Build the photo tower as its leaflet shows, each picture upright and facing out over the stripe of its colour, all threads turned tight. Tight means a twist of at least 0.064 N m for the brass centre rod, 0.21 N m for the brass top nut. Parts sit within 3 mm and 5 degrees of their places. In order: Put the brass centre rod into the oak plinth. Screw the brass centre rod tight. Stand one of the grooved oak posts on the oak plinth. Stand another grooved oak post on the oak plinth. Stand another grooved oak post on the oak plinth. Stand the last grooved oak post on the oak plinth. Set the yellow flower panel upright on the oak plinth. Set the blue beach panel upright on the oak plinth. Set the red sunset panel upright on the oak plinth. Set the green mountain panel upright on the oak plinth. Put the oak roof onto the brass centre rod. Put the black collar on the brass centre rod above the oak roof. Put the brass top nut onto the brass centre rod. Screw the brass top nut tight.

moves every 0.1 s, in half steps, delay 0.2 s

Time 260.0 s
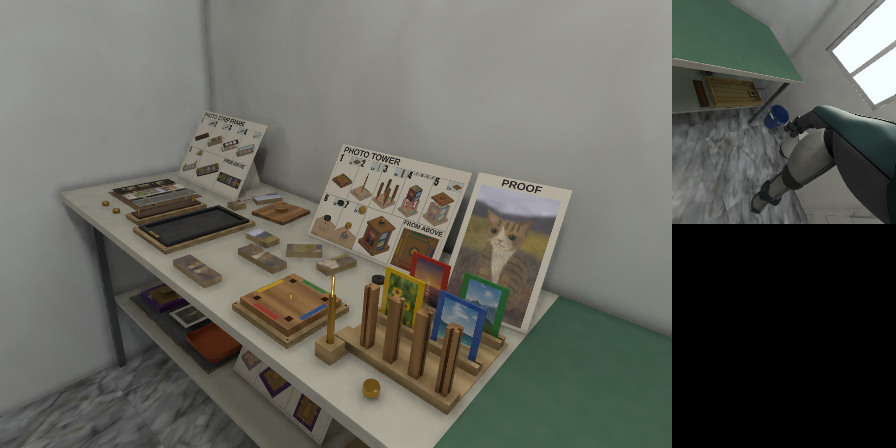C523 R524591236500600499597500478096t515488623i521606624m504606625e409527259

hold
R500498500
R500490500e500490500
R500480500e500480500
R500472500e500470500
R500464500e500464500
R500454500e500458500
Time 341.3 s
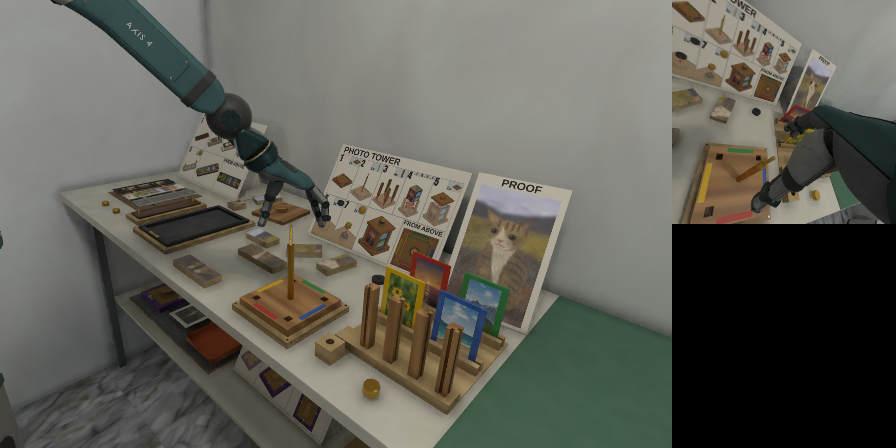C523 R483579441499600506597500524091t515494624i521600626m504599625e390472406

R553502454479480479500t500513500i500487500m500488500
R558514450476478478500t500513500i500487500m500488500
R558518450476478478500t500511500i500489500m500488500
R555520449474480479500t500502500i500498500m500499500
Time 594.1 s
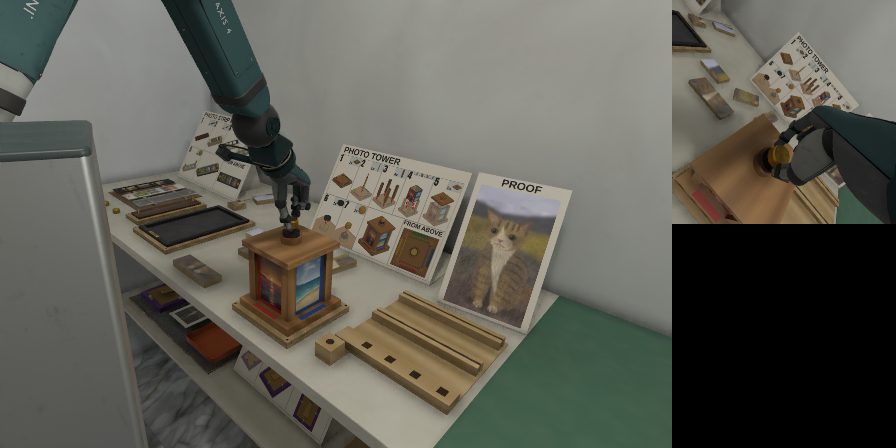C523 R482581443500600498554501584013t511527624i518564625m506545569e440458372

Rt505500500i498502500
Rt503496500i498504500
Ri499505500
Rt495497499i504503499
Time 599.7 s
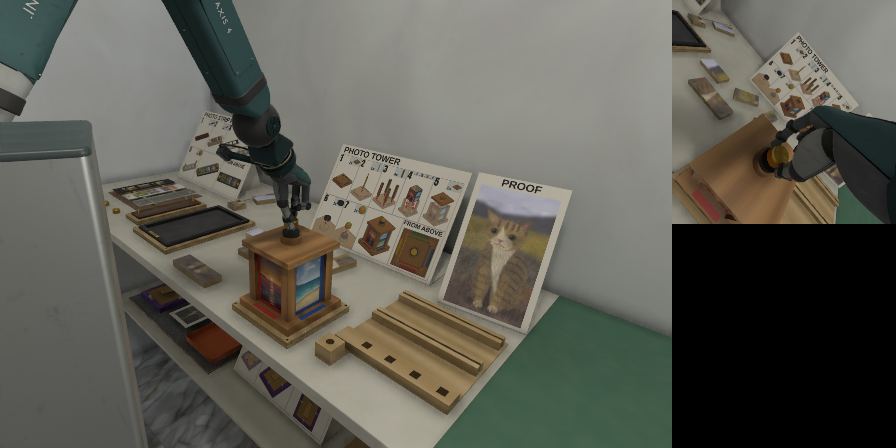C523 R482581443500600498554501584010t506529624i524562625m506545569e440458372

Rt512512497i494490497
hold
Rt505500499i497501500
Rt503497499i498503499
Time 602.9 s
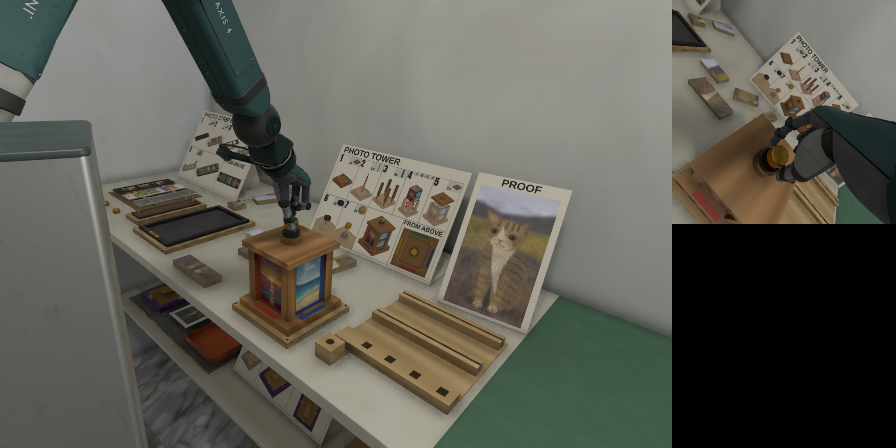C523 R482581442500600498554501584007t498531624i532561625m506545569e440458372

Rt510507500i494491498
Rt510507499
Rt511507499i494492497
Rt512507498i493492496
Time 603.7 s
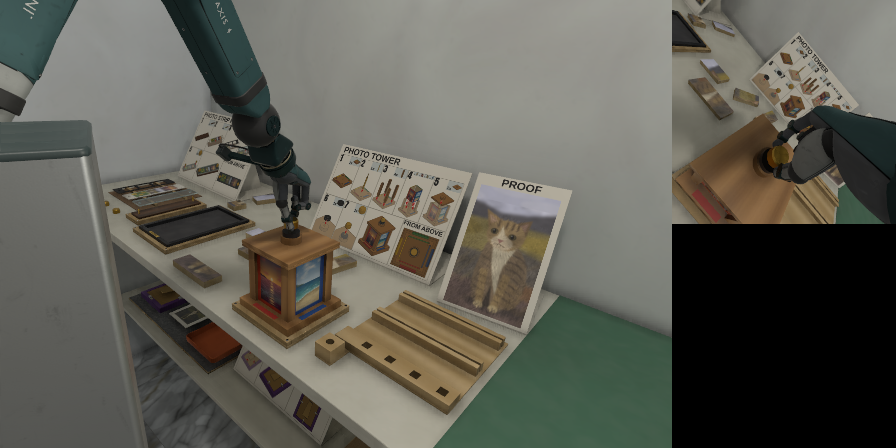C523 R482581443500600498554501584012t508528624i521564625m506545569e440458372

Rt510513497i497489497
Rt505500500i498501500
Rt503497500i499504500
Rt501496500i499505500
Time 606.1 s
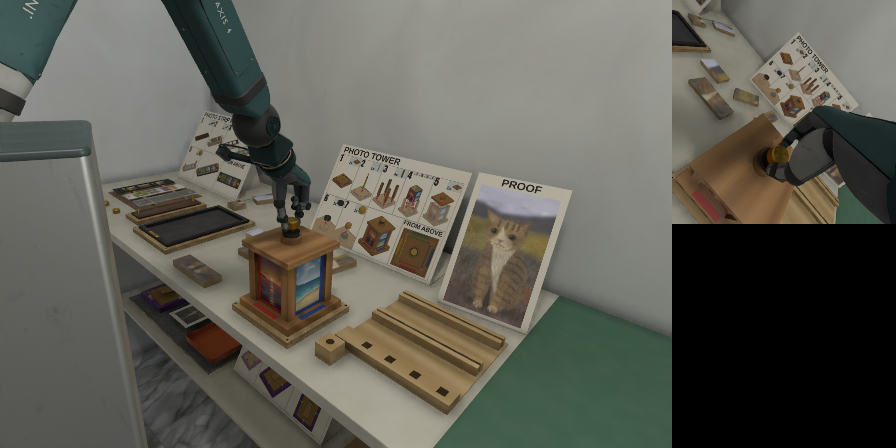C523 R482581442500600498554501584016t516525625i515567626m506545569e440458372

Rt491499500i508501500
Rt484504500i514496500
Rt484508500i516492500
Rt490509500i510492500
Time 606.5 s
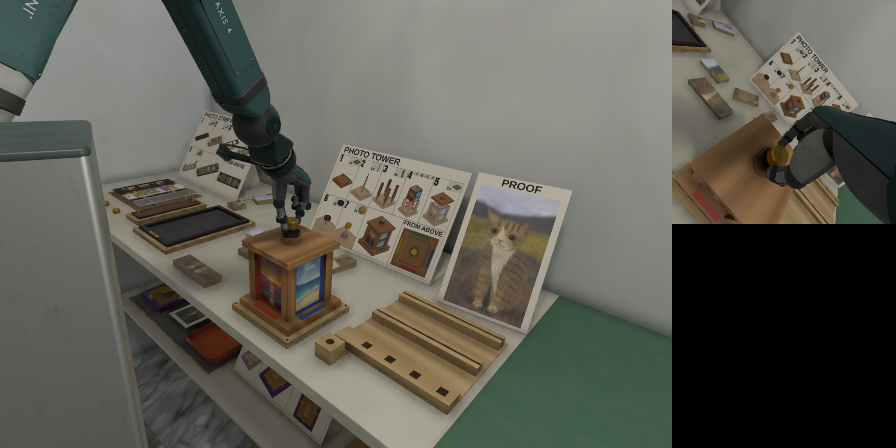C523 R482581442500600498554501584019t508523624i523568625m506545569e440458372

Rt499510499i501491499
Rt507512499i494489498
Rt509512499i492488497
Rt510507500i494491498
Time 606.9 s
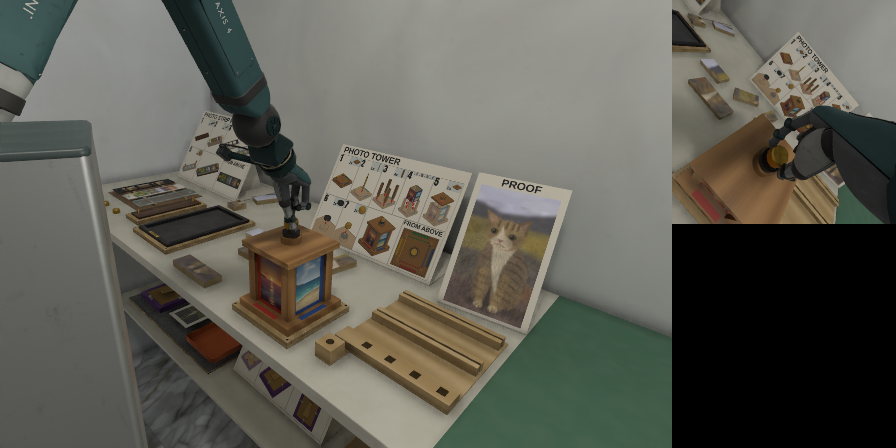C523 R482581442500600498554501584004t500533624i530559625m506545569e440458372

Rt510507499i494492497
Rt511507499
Rt512507498i493492496
Rt513508497i493492496
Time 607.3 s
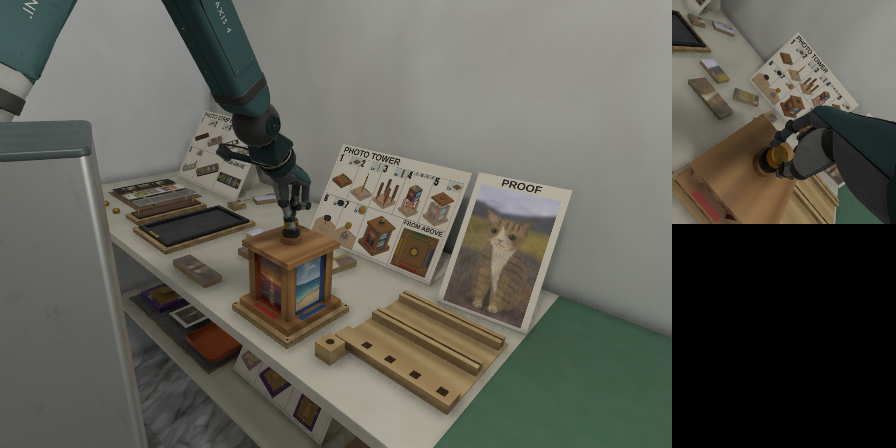C523 R482581443500600498554501584007t502531624i527560626m506545569e440458372

Rt514509497i493492496
Rt513511497i493491496
Rt511512497
Rt510513497i497489497
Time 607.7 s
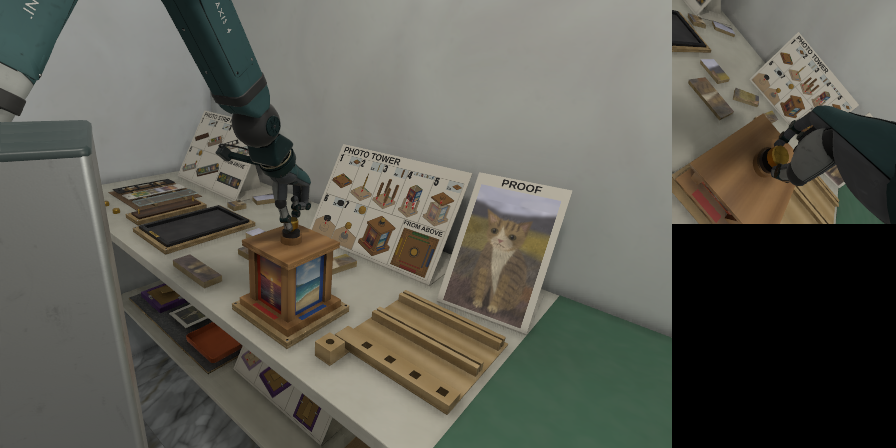C523 R482581443500600498554501584013t510527624i520564625m506545569e440458372

Rt504499499i497502500
Rt503496499i498505500
Rt500496500i499504500
Rt494498500i506502500
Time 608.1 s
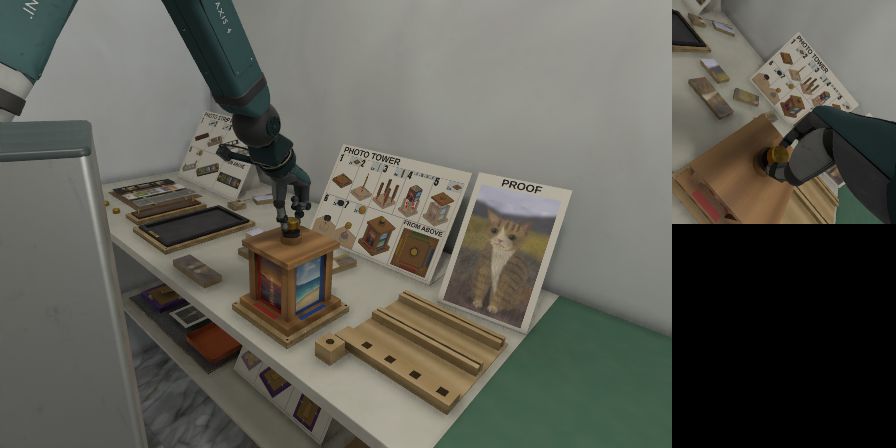C523 R482581442500600498554501584016t516525624i515567625m506545569e440458372

Rt487502500i513498500
Rt483507500i516494500
Rt487509500i512492500
Rt495510500i504491499
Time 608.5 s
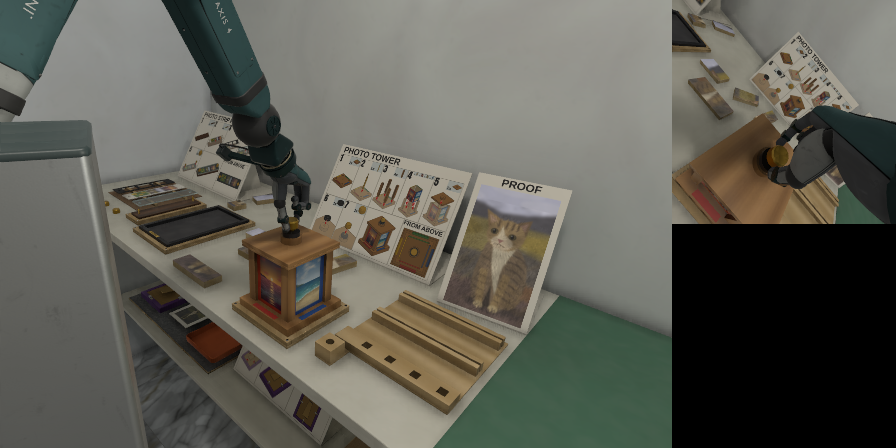C523 R482581442500600498554501584014t502526624i529565626m506545569e440458372

Rt504511499i496489498
Rt509512499i493488497
Rt511508500i494491498
Rt510507499i494492497
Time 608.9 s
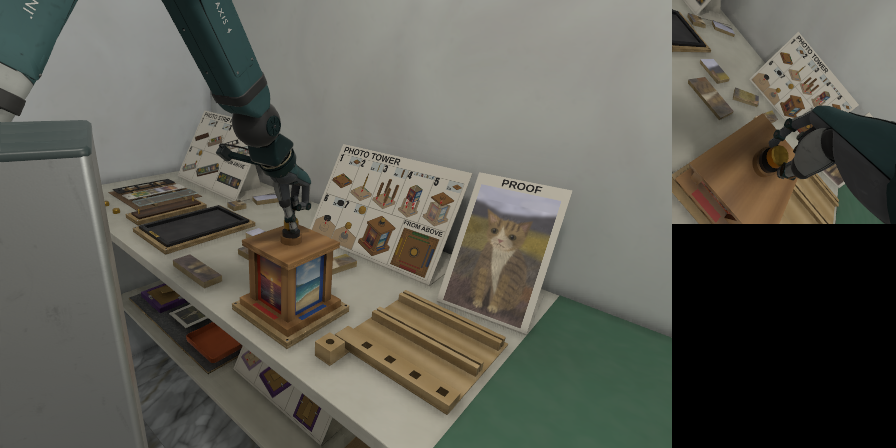C523 R482581442500600498554501584004t500533624i530559625m506545569e440458372

Rt511507499
Rt511507498i493492496
Rt512508497i492492496
Rt513509497i492492496
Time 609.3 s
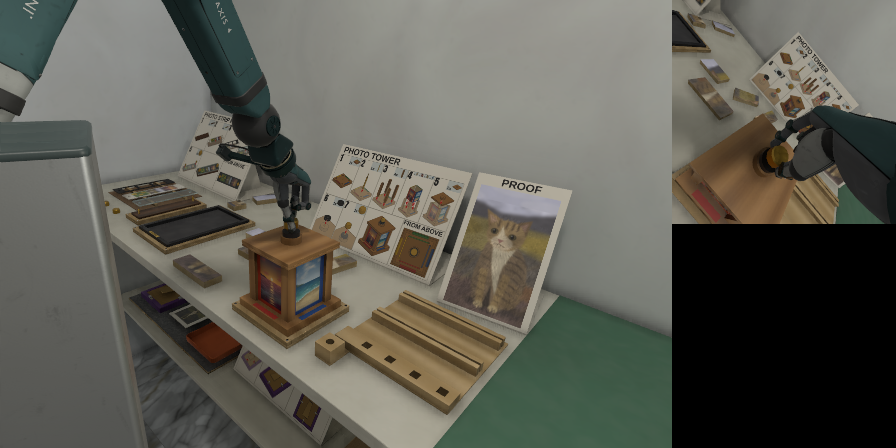C523 R482581443500600498554501584007t503531624i527560625m506545569e440458372

Rt513510497i493491496
Rt512512497i495490497
Rt510513497
Rt505500499i497501500
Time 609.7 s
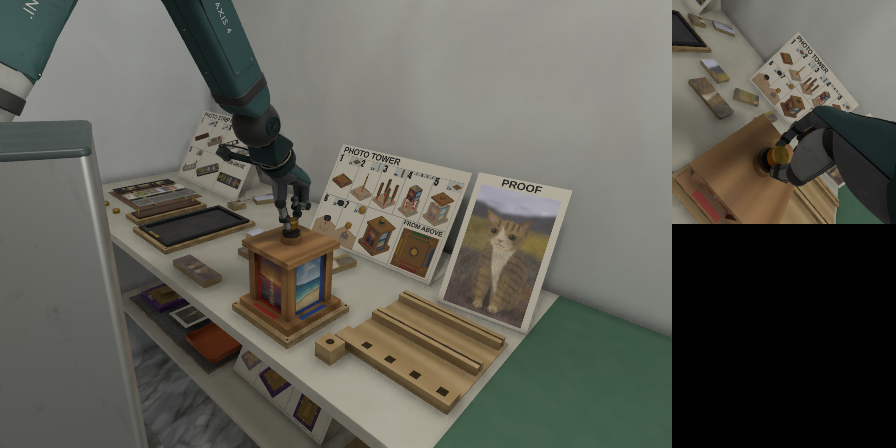C523 R482581442500600498554501584013t512526624i518564625m506545569e440458372

Rt503497500i498503500
Rt502496500i499505500
Rt497497500i503503500
Rt489500500i510500500
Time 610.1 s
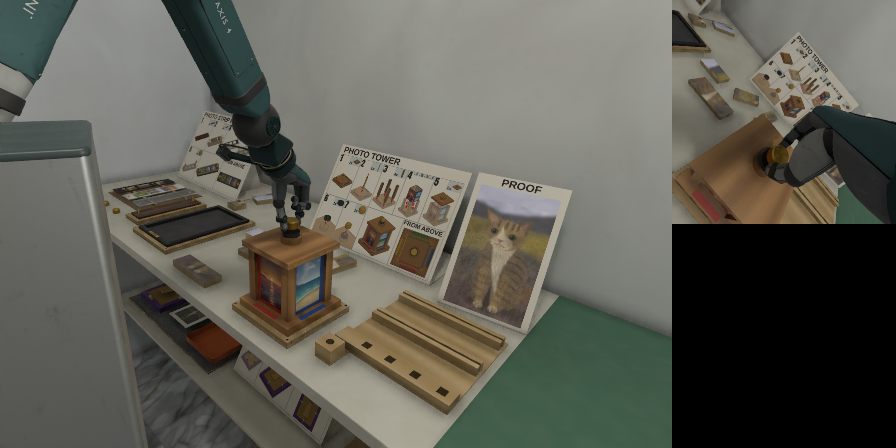C523 R482581442500600498554501584018t517524624i515567625m506545569e440458372

Rt483505500i515495500
Rt484509500i515492500
Rt492509499i508492499
Rt501511499i499490498
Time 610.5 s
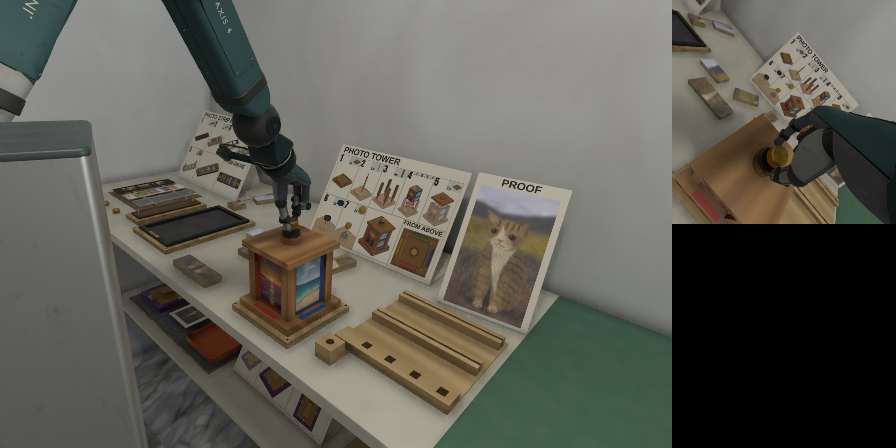C523 R482581442500600498554501584014t501526625i530565626m506545569e440458372

Rt508512499i493488497
Rt510511499i493489497
Rt510507500i494492498
Rt511507499i494492497
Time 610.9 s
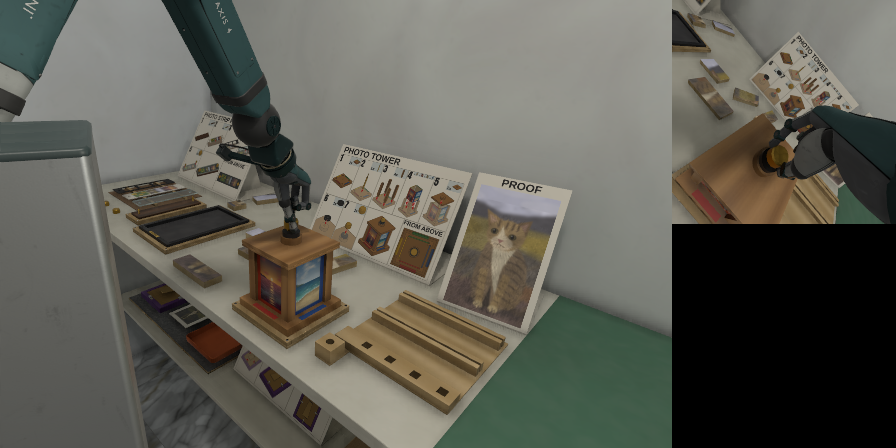C523 R482581442500600498554501584004t501533624i530559625m506545569e440458372

Rt511506499i493492497
Rt512507498i493492496
Rt513508497i493492496
Rt514510497i493491496
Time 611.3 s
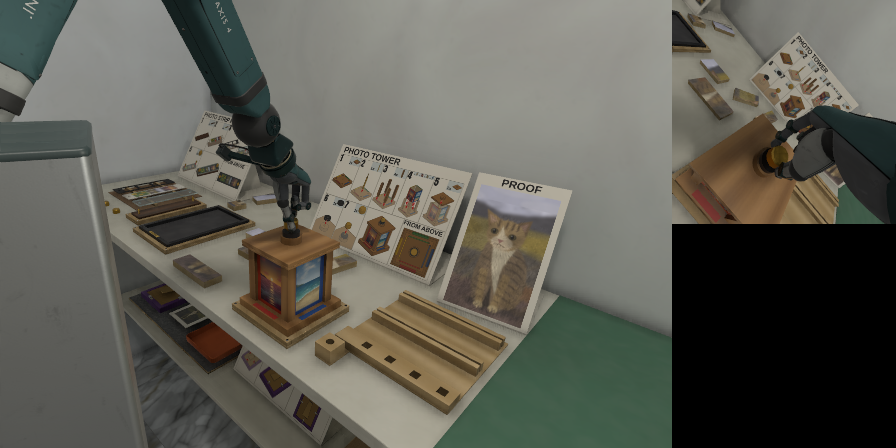C523 R482581443500600498554501584008t503530624i526561626m506545569e440458372

Rt513511497i493490497
Rt511512497
Rt509513496
Rt503499499i498502499
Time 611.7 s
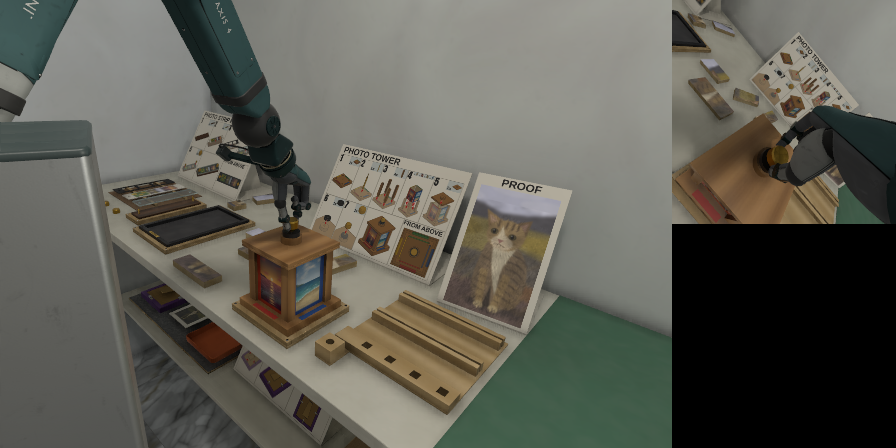C523 R482581442500600498554501584014t514526625i516565626m506545569e440458372

Rt502496499i499505499
Rt499496500i501505500
Rt493499500i507502500
Rt485503500i513497500
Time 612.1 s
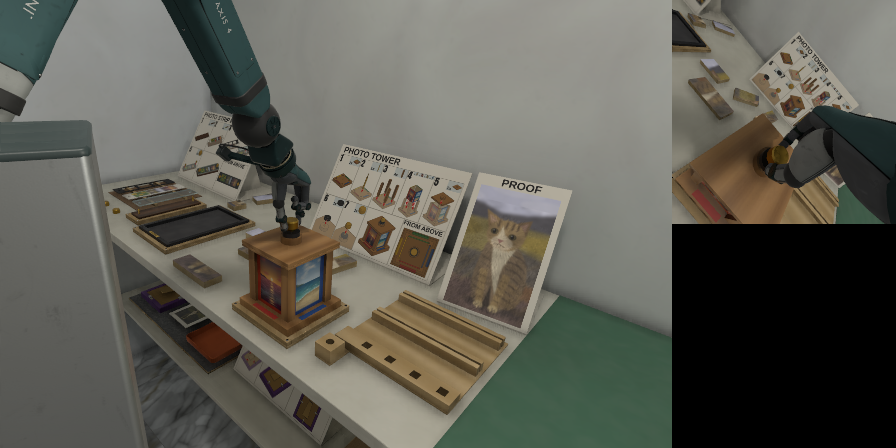C523 R482581442500600498554501584019t517523624i515569625m506545569e440458372

Rt483508500i515493500
Rt488509500i511492500
Rt498510500i503491499
Rt506511499i496489497
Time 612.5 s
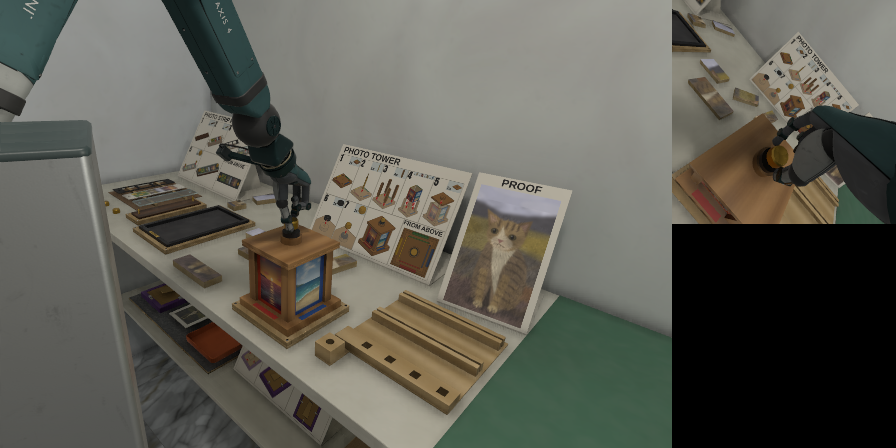C523 R482581442500600498554501584009t498530624i532562625m506545569e440458372

Rt510512499i493488497
Rt510507500i493491498
Rt510507499
Rt511507499i494492497
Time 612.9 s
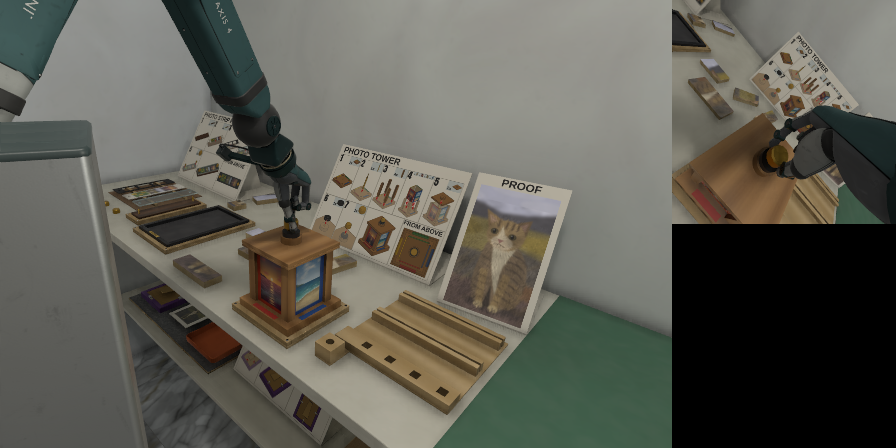C523 R482581442500600498554501584004t501533624i530559625m506545569e440458372

Rt511507498i493492496
Rt512508498i492492496
Rt513509497i492492496
Rt513511496i493491496
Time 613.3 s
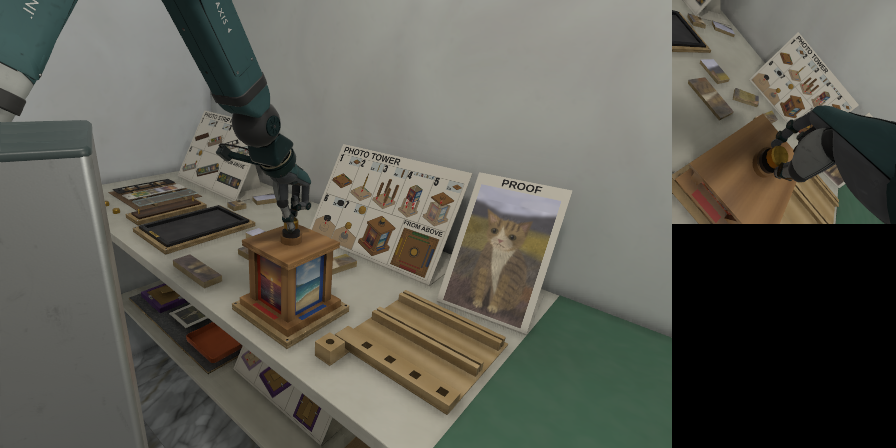C523 R482581443500600498554501584011t505528625i523562626m506545569e440458372

Rt512512496i495490496
Rt510513497
Rt505500500i498501500
Rt503497500i499504500
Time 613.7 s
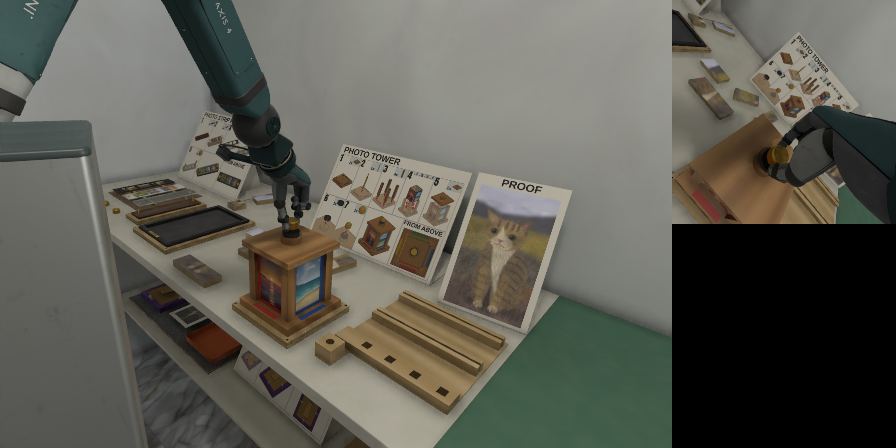C523 R482581442500600498554501584014t515526624i516565625m506545569e440458372

Rt500496499i499505500
Rt495498500i504503500
Rt488501500i511499500
Rt483506500i515494500
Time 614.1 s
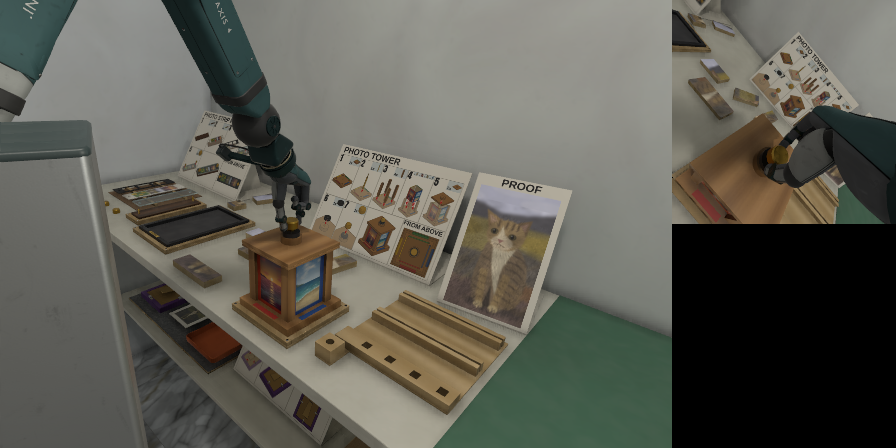C523 R482581442500600498554501584020t514523624i517569625m506545569e440458372

Rt485508500i514492500
Rt493509500i506492500
Rt503511499i498490498
Rt509512499i493488497
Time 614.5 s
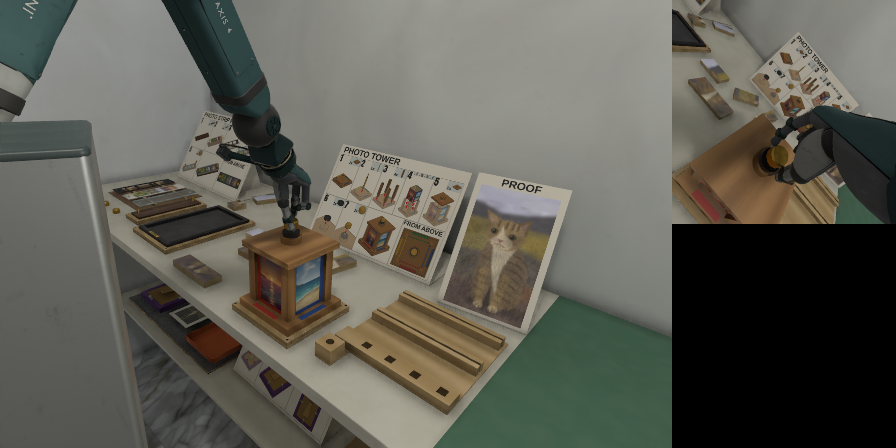C523 R482581442500600498554501584009t498530624i532562625m506545569e440458372

Rt511508499
Ri494491497
Rt511507499i494492497
Rt511507499i493492497
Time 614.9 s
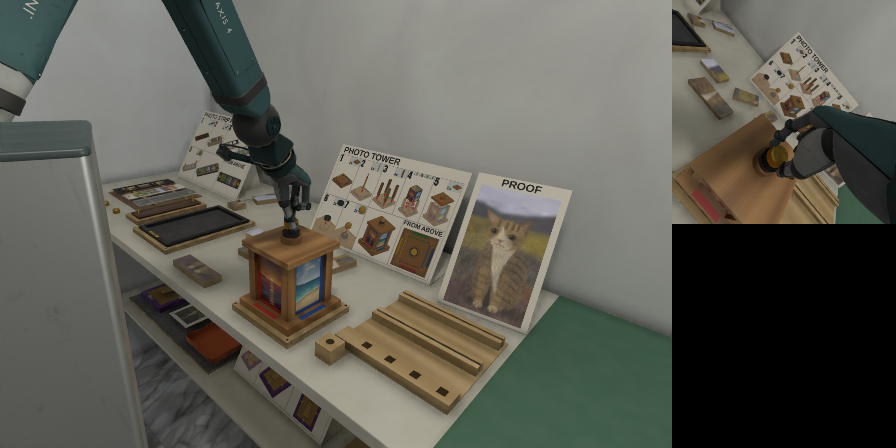C523 R482581442500600498554501584005t501533624i530559625m506545569e440458372

Rt513507498i493492496
Rt513508497i492492496
Rt513510497i493491496
Rt512511497i494490497
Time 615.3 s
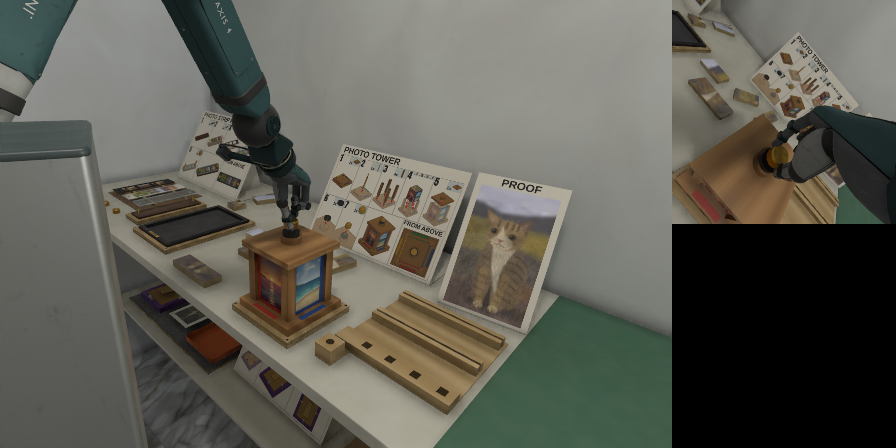C523 R482581443500600498554501584011t506528624i523563625m506545569e440458372

Rt510513497i496489497
Rt506513497
Rt503507498i499494498
Rt502499499i499502499
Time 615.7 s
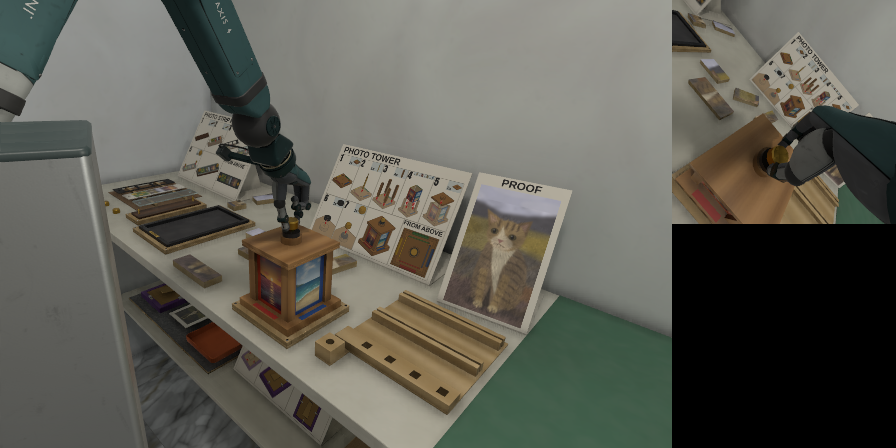C523 R482581442500600498554501584014t515526625i515565626m506545569e440458372

Rt502496499i499505499
hold
Rt500498500i500503500
Rt499499500i501501500
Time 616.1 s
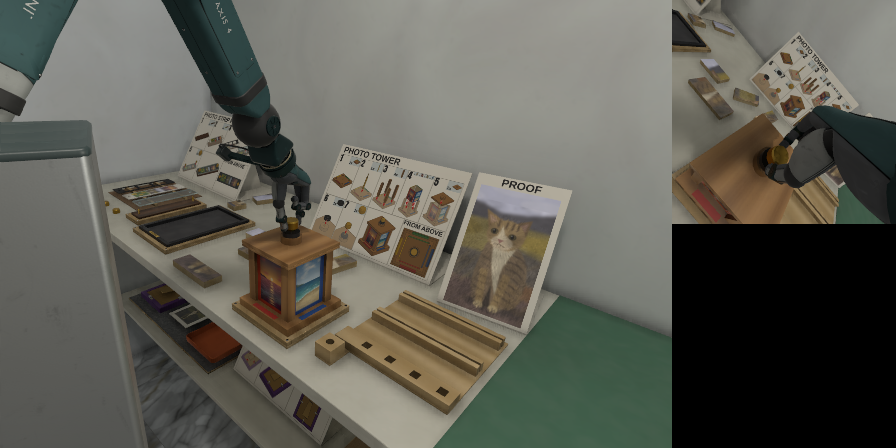C523 R482581442500600498554501584019t516523624i515569625m507545569e440458372

hold
Rt500501500i499500500
Rt500500501i500501501m500499504
Rt499501501
Ri500499500m500499504
Rt499505500i500495500
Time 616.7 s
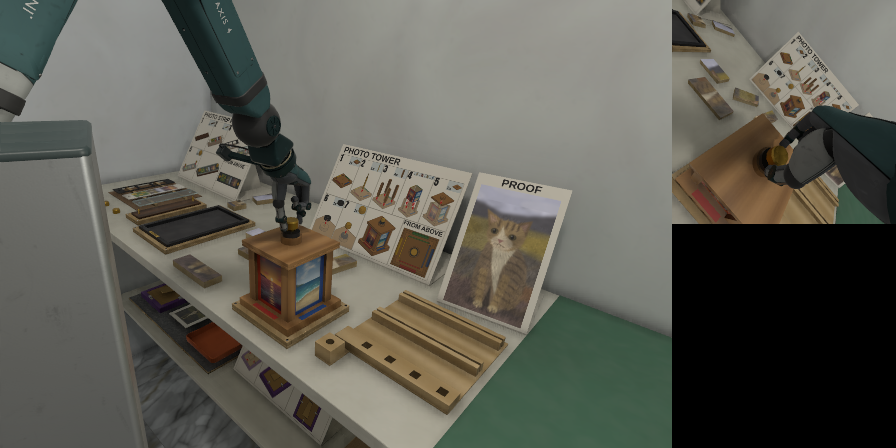C523 R482581442500600498554501584020t515523625i515571626m507544573e440458372

Rt500506500i500495500
Rt500506500i500495500
R500500500t500500499i500494500
Rt500504499i500497499
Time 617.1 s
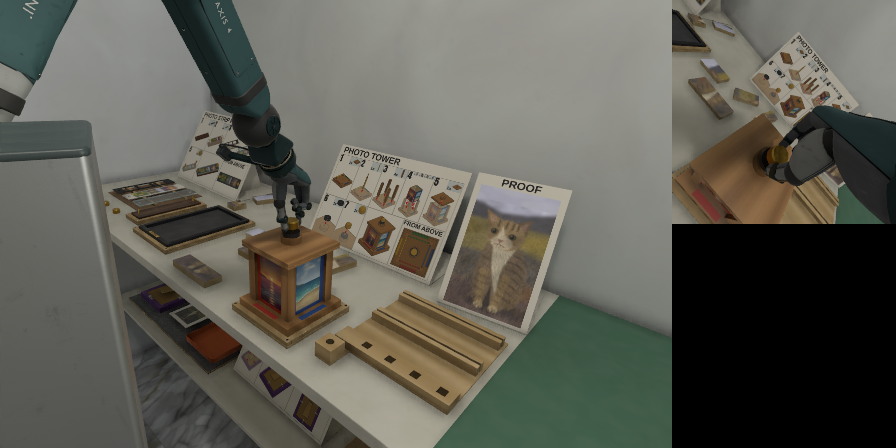C523 R482581442500600498554501584015t515525625i515566626m507543574e440458372

Rt501508498i501494498m500500499
Rt501512497i501492497m500500497
Rt501510498i501493498
Rt500509498m500500497
Rm500500497
Rm500500497
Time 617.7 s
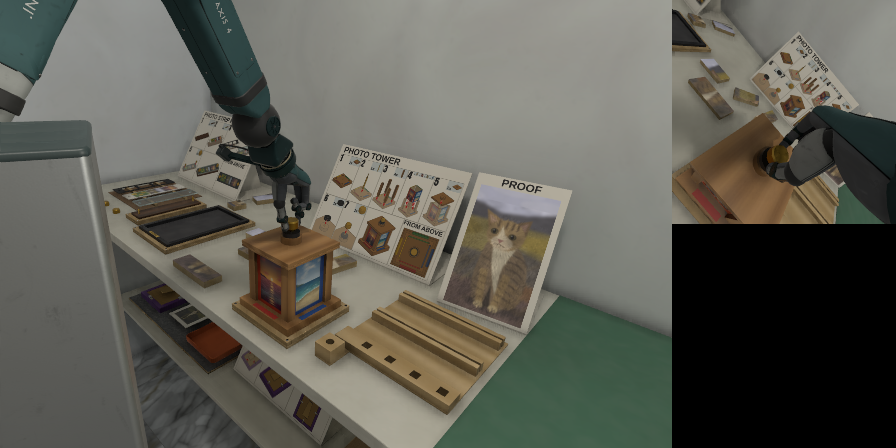C523 R482581442500600498554501584013t515527624i515565625m507544571e440458372

hold
Rm500500497
hold
hold
Rm500500497
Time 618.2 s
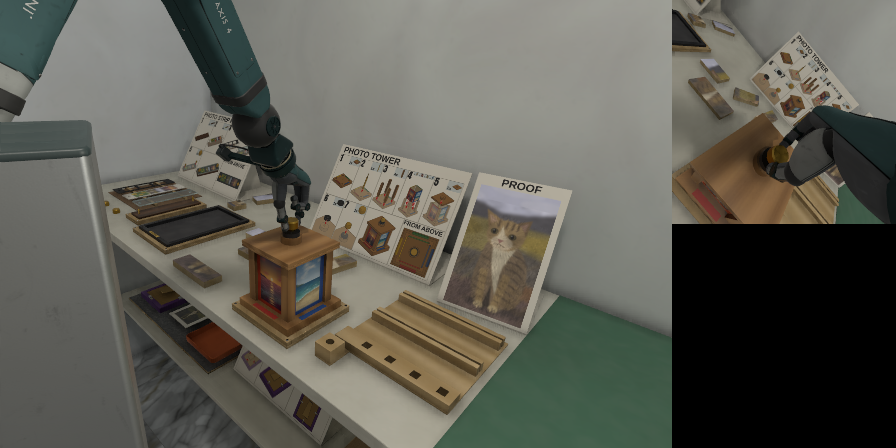C523 R482581442500600498554501584013t515527624i515565625m507544566e440458372

hold
hold
Rm500501499
hold
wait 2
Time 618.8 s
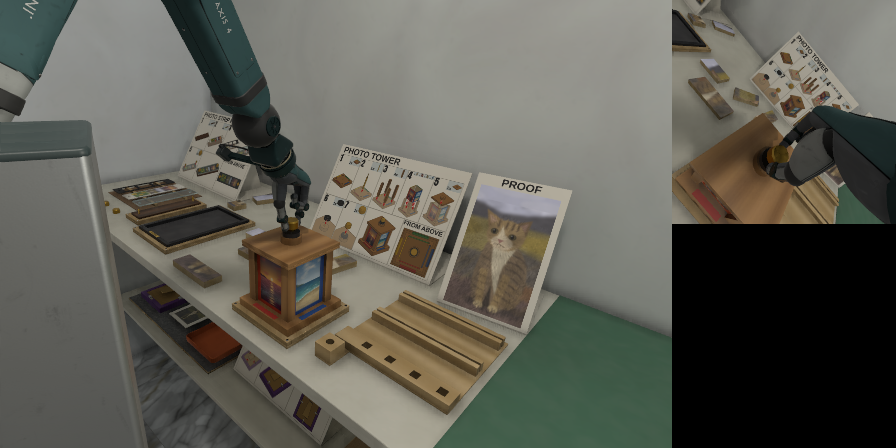C523 R482581442500600498554501584014t515527624i515565625m507545564e440458372

Ri501492498m500500501
Rt500498500i500502500m500500502
Rt499495500i501505500m500500503
Rt494496500i505504500
Rt488500500i511500500m500500503
Rt484506500i515494500
Rt487508500i513492500
Rt495509500i505492500m500500501
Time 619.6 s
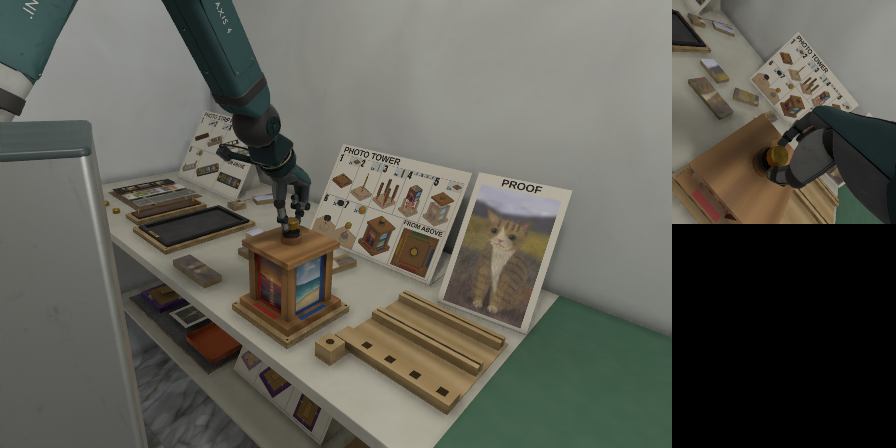C523 R482581442500600498554501584019t507523625i523569625m507544567e440458372

Rt504511499i497490498m500500501
Rt509513499i493488497
Rt511508500m500500501
Ri495492498
